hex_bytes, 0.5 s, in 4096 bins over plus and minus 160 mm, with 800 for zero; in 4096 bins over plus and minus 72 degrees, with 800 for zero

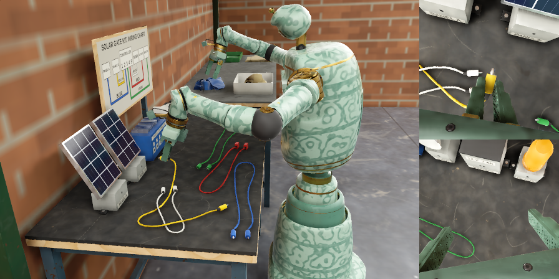R -8 385 1906, -37 92 -12, -31 0 95, 110. L -168 504 1157, -34 94 6, 17 0 99, 13. Base. Camera 1465, -1 36 93, 100 4 0

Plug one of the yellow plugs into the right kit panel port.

7FD8048018008008000008018057FE800800800FFF82F3E4803
